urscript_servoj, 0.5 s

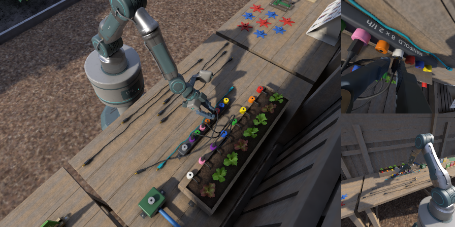R joints -7 31 115 128 23 -143, 680 152 70, 67 39 -64, -48 88 3, 20. Torso joints 66. Base. Camera 944 -373 987, -38 34 -86, 68 73 -1
servoj([-0.1163, 0.5421, 2.0084, 2.2295, 0.3974, -2.5000])
rq_move(197)
set_torso([0.066])
set_base([0.000, 0.000, 0.0000])

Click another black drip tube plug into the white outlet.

servoj([-0.1244, 0.5464, 1.9747, 2.1835, 0.3751, -2.4430])
